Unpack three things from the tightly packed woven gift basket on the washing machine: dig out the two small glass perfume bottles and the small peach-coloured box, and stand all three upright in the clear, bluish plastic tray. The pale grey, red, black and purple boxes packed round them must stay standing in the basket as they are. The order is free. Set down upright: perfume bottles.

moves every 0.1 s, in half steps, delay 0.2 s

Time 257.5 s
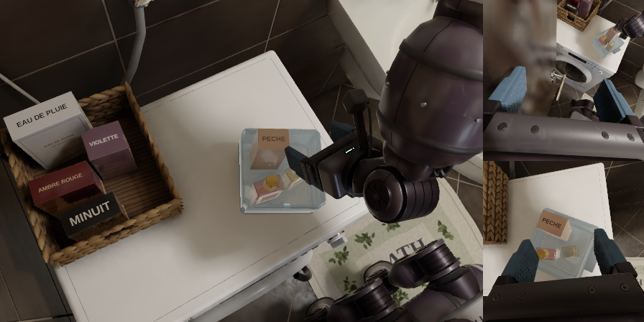C571 R544654310462571560585501553077e577554335 L583581181432555548561507579094e658511097

hold
hold
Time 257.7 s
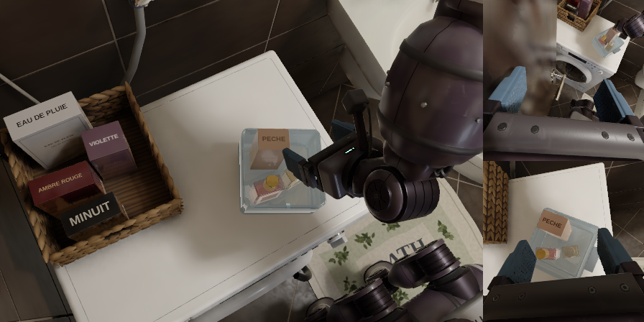C571 R544654310462571560585501553093e577554335 L583581181432555548561507579094e658511097

hold
hold
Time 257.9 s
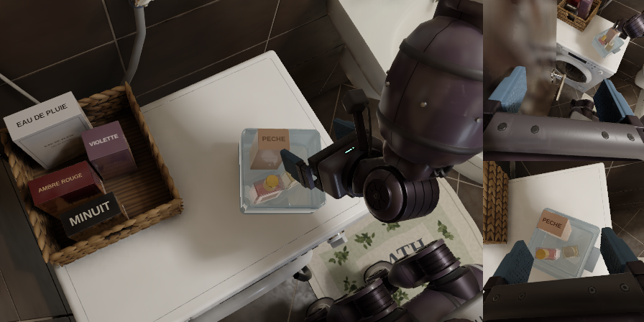C571 R544654310462571560585501553094e577554335 L583581181432555548561507579094e658511097

hold
hold
